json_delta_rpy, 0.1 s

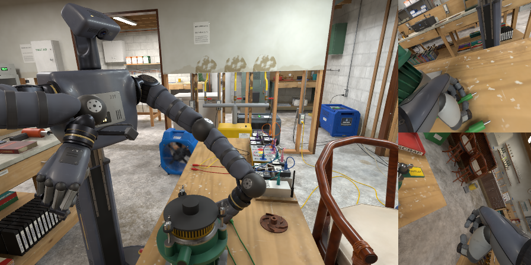R 395 -291 252, -22 -26 -94, 75 -66 0, 7, tips 18 31 107, 18 64 108, 7 43 74, -10 40 66, -21 39 60. L 507 99 -4, -20 19 -96, 68 74 0, 2, tips 18 -33 106, 19 -57 108, 7 -43 74, -10 -41 66, -22 -39 60. Base. Camera 849 -432 532, -57 77 -30, 81 59 -3

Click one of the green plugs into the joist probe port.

{"left": {"grip": 0.00, "thumb": {"thumb_x": 0.5, "thumb_y": -5.5, "thumb_z": -2.4}, "index": {"index_x": 1.2, "index_y": 4.7, "index_z": -2.9}, "middle": {"middle_x": 0.0, "middle_y": 0.0, "middle_z": -2.1}, "ring": {"ring_x": 0.0, "ring_y": 0.0, "ring_z": -1.5}, "little": {"little_x": 0.8, "little_y": 0.0, "little_z": -2.0}}}
